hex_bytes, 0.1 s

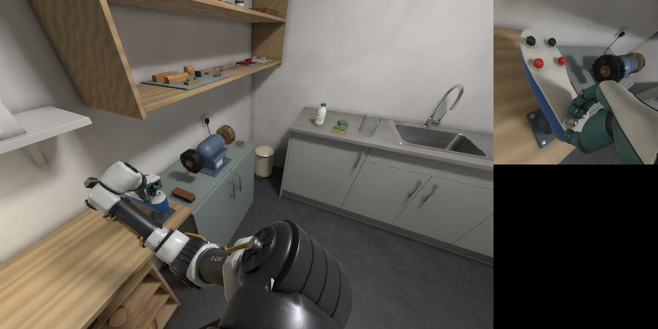R -377 512 471, 0 100 1, -16 -1 99, 23, tips 14 28 124, 24 66 125, 6 65 125, -10 40 62, -21 39 55. Base. Camera 1535, 0 60 80, 100 -1 0

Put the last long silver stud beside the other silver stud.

7FF80275A800800800C728008008008008008008008008008017FE80D800800800800800800
